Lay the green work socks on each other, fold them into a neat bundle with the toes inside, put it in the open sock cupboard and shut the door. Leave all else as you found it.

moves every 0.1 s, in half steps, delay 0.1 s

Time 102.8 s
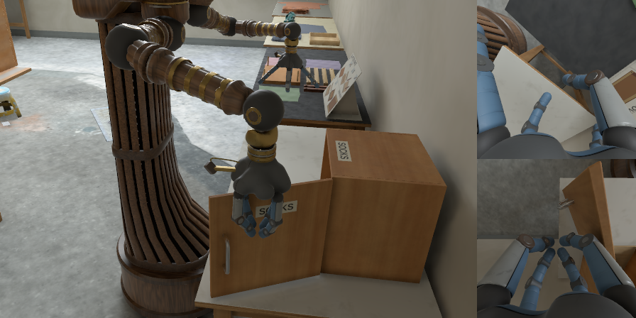C527 R513645448500600500580500560013t500482679i520500679m500515680r484500679e432558512 L568667776500600500518500598040t500530679i646500658m500471679r355500658e489605844

R465498597t500506499i494500499m500493499r506500499e431472514
R467496597t500505500i495500500r506500499e441472515
R476498599t500504500i495501500r507500499e453476514
R483498600t500505500i494501500e461478514
R493496601t500506499i493501499e474478511
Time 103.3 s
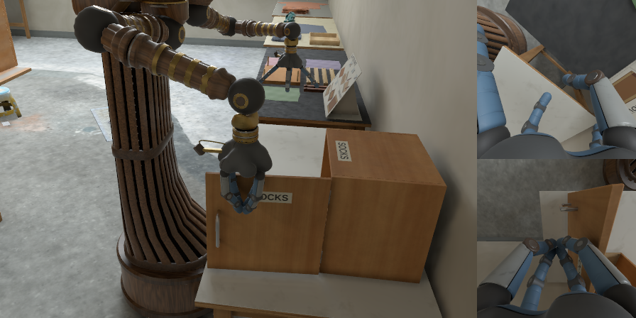C527 R506646474500600499580501560003t500488680i513499680m500510681r488500681e414549516 L568667777500600500518500598040t500530679i646500658m500471679r355500658e489605844

R502496600t500505497i494500496m500492496r508500495e484480509
R510498600t500507496i491500495m500490495r511500495e499486504
R517498598r511500495e509484502
R528498595e524486497
R538498593t500506497m500492495r510499495e535490494
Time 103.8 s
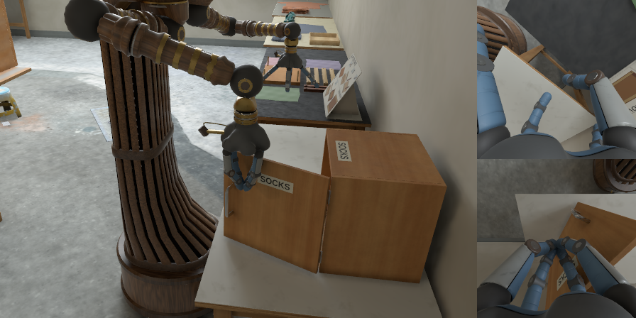C527 R507646500500600499580500560001t500489680i512500680m500510681r489500681e409543519 L568667777500600500518500598040t500530679i646500658m500471679r355500658e489605844

R545498588501500496500e534496492
R549498581499500489500i492500496r509499495e529500494
R552498571499500480500m501492496e515508495
R555498565497498473500t500505497r509500495e500518494
R559498557495498466500e491526495
